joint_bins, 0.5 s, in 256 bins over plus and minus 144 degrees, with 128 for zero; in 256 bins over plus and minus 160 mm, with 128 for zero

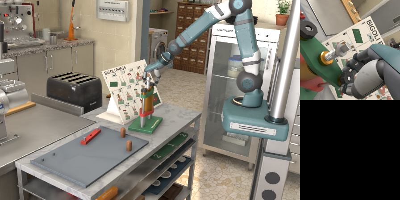R joints 9 9 125 7 -16, 540 -69 212, 2 -17 -99, 100 7 0, 21, tips 10 27 124, 24 62 125, 6 64 125. Torso joints 708. Base. Camera 110 1444 670, 26 -91 -33, -95 -29 6

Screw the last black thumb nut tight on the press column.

129 128 128 129 144 14 130 129 127 128 128 128 128 128 128 128 128 128 128
